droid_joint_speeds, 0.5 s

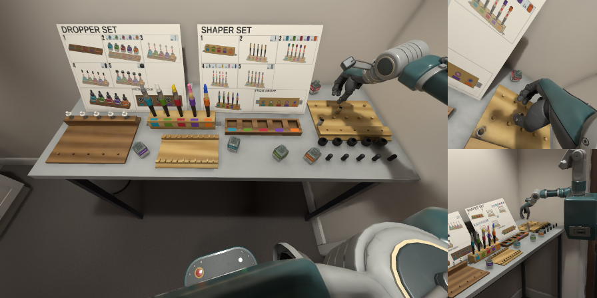R joints 81 88 -85 88 74 -52 27, 514 -553 98, 0 0 -100, 93 -36 0, 28, tips 15 25 124, 24 68 125, 7 68 125, -10 40 66, -22 40 59. Torso joints 641. Base. Camera 120 -24 529, 54 -13 -83, -25 -97 0

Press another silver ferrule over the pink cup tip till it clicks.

[-0.11, -0.01, -0.04, -0.25, 0.20, 0.20, -0.29, 0.71, 0.000, 0.000, 0.000, 0.000, 0.000, 0.000, 0.000, 0.000, 0.000, 0.000, 0.000, 0.000, 0.000, 0.000, 0.000, 0.000, 0.000, 0.000, 0.000]
